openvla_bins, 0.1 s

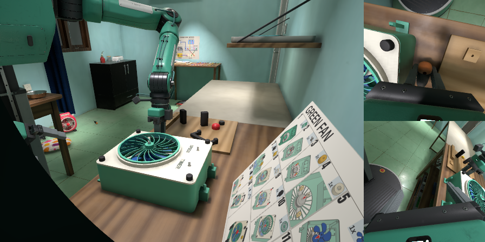R -396 78 595, 36 25 90, 78 -60 -15, 110. L -83 66 770, -2 98 22, 31 -20 93, 32. Base. Camera 1153, -1 -93 -37

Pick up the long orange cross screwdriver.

128 128 128 128 128 128 255 130 122 126 125 130 118 71 128 128 128
